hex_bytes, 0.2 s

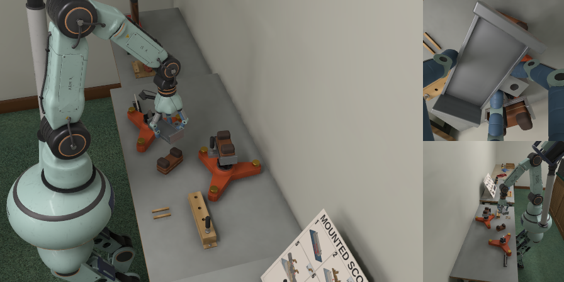R -130 1013 1194, 1 100 0, 74 -1 68, 56, tips 0 -52 146, 23 17 144, -20 17 143. Base. Camera 1237, 1 67 74, 100 -1 0

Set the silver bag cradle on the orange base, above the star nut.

9BB8AB7E68047FE352B7A80080080080A80180E800800800800800800
